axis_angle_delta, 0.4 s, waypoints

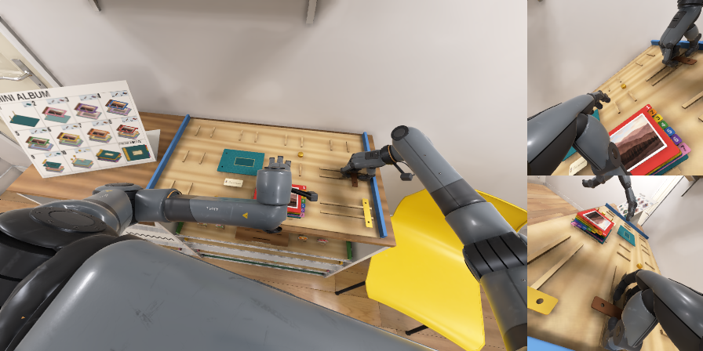R 619 -170 16, 0 0 -100, 1 100 0, 17, tips 17 23 107, 26 69 109, 6 44 75, -13 40 67. L 437 72 98, 1 -1 -100, -98 -19 -1, 96, tips 17 37 107, 32 -130 106, 6 -131 107, -20 -131 104. Base. Head 19 56. Camera 117 22 645, 53 18 -83, 32 -95 0

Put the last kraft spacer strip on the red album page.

right position: 0.0 0.0 0.0; gripper: 0.9; thumb: 0.0 0.5 0.0; index: 0.0 -0.7 0.0; middle: 0.0 0.0 0.0; ring: 0.0 0.0 0.0
left position: 0.0 0.0 0.0; thumb: 0.0 0.0 0.0; index: 0.0 0.0 0.0; middle: 0.0 0.0 0.0; ring: 0.0 0.1 0.1
base: 0.0 0.0 0.0
head: 0.2 -0.1
